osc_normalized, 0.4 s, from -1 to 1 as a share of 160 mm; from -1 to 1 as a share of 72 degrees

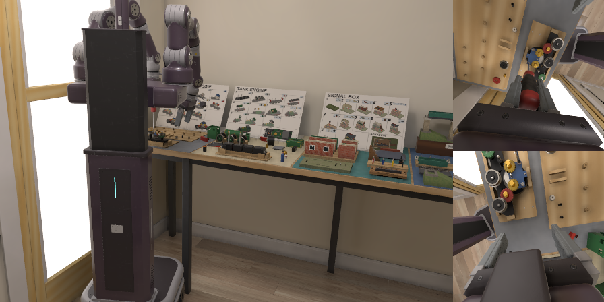R 368 -147 113, 9 29 -95, 96 -28 0, 94. L 423 19 199, -1 1 -100, -98 17 2, 30. Base. Camera -1618 -545 507, 96 8 -26, 9 -100 3

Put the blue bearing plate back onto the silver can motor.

[0.000, 0.000, 0.000, 0.000, 0.000, 0.000, -1.00, 0.016, -0.010, -0.003, -0.005, 0.003, -0.697, 0.56, 0.000, 0.000, 0.000]
